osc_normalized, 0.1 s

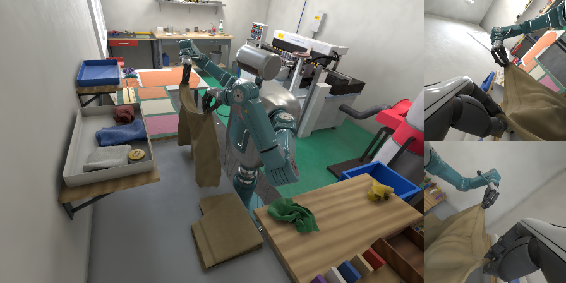R 396 -175 477, 24 37 -90, 22 88 42, 0, tips 14 37 125, 22 51 126, 3 52 126. L 397 137 476, 25 -37 -90, -22 88 -42, 0, tips 15 -40 125, 21 -52 126, 6 -48 126. Base. Camera 683 816 860, -35 -73 -59, -92 38 7

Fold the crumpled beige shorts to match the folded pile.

[-0.091, -0.005, -0.013, 0.000, 0.035, 0.019, 1.00, 0.000, 0.000, 0.000, 0.000, 0.000, 0.000, 0.000, 0.000, 0.000, -0.093, -0.005, -0.012, -0.002, 0.043, -0.012, 1.00, 0.000, 0.000, 0.000, 0.000, 0.000, 0.000, 0.000, 0.000, 0.000, 0.000, 0.000, 0.000]
